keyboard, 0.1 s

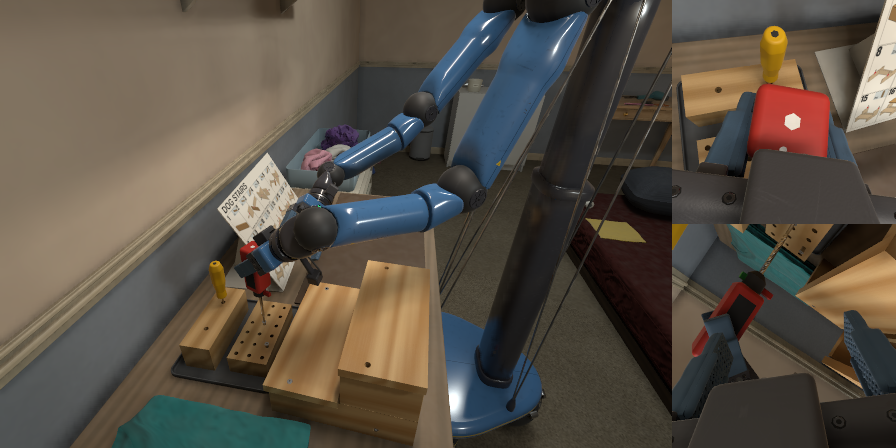R -90 475 681, -34 48 -81, 74 66 8, 94. L -182 451 580, -66 64 40, 52 0 85, 46. Base. Camera 681, 0 52 85, 100 0 0

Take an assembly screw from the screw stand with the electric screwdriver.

L> a1 r5 x10
